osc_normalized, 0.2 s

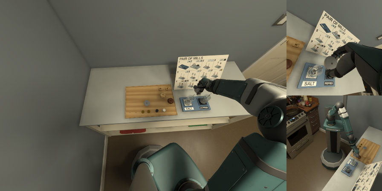R 495 392 244, 0 0 -100, 76 65 0, 47, tips 15 14 124, 24 76 126, 6 76 125. Base. Head 62 62. Camera -30 230 885, 22 42 -88, 88 -47 0

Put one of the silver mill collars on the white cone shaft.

[0.001, 0.001, -0.046, 0.000, 0.000, 0.000, 0.32, 0.000, 0.000, 0.000, 0.000, 0.000, 0.000, 0.000, 0.000, 0.000, 0.000, 0.000, 0.000, 0.000, 0.000]
